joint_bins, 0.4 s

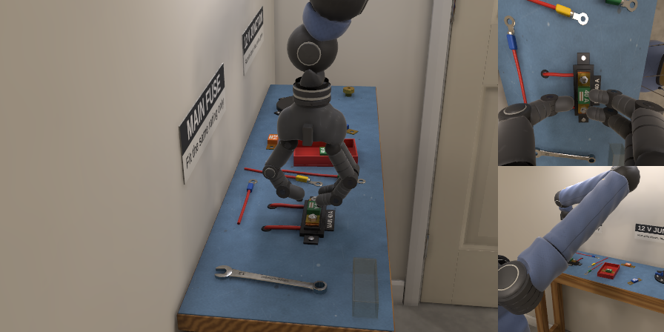R joints 122 18 -116 108 -66 24 0, 705 2 42, 0 1 -100, -100 4 0, 20, tips 0 -22 159, 15 21 160, -15 20 160. Torso joints 517. Camera 617 902 550, 19 -88 -44, -98 -19 -3

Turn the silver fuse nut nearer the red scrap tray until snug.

136 132 117 133 137 130 31 34 128 128 128 128 128 128 128 128 128 127
